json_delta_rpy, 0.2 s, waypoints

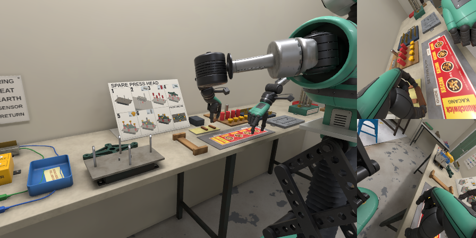R 308 11 67, 1 0 -100, 0 100 0, 40, tips 15 9 125, 15 84 126, 6 43 74, -10 41 66, -22 39 60. L 489 131 94, 0 0 -100, -34 94 0, 29, tips 15 -16 124, 15 -76 125, 6 -45 63, -10 -43 56, -22 -41 51. Base. Camera -264 884 424, 78 -54 -31, -56 -83 3

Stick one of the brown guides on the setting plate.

{"right": {"grip": 0.41, "thumb": {"thumb_x": -0.3, "thumb_y": 0.5, "thumb_z": 0.0}, "index": {"index_x": 0.0, "index_y": -0.1, "index_z": 0.0}, "middle": {"middle_x": 0.0, "middle_y": 0.0, "middle_z": -0.7}, "ring": {"ring_x": 0.0, "ring_y": 0.0, "ring_z": -0.7}, "little": {"little_x": 0.3, "little_y": 0.3, "little_z": -0.7}}, "left": {"position": {"x": -12.2, "y": -7.4, "z": -38.0}, "rotation": {"roll": 0.0, "pitch": 0.0, "yaw": -14.5}, "grip": 0.15, "thumb": {"thumb_x": 0.8, "thumb_y": -12.6, "thumb_z": -1.9}, "index": {"index_x": 1.3, "index_y": 13.0, "index_z": -2.0}, "middle": {"middle_x": 0.0, "middle_y": 0.5, "middle_z": 0.2}, "ring": {"ring_x": -0.2, "ring_y": -0.3, "ring_z": -0.4}, "little": {"little_x": 0.4, "little_y": 0.0, "little_z": 0.1}}, "base": {"forward": 0.0, "left": 0.1, "turn_left": 0.0}}
